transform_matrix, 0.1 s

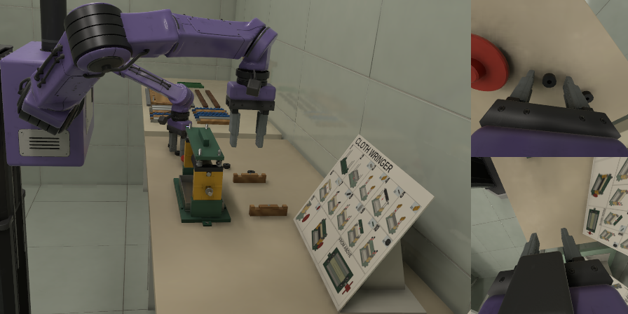R 478 -299 301, 0 0 -100, 100 -1 0, 46. L 409 472 17, 0 0 -100, -49 87 0, 59. Base. Camera 235 -1285 605, 21 92 -32, 98 -19 8
right matrix: 0.005 1.000 0.001 0.478 1.000 -0.005 -0.003 -0.299 -0.003 0.001 -1.000 0.301; gripper: 0.046
left matrix: -0.870 -0.493 -0.004 0.409 -0.493 0.870 -0.002 0.472 0.004 0.000 -1.000 0.017; gripper: 0.059
base: 0.000 0.000 0.000

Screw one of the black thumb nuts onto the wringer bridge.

right matrix: 0.006 1.000 0.001 0.478 1.000 -0.006 -0.004 -0.299 -0.004 0.001 -1.000 0.301
left matrix: -0.870 -0.493 -0.001 0.409 -0.493 0.870 -0.003 0.472 0.003 -0.002 -1.000 0.016
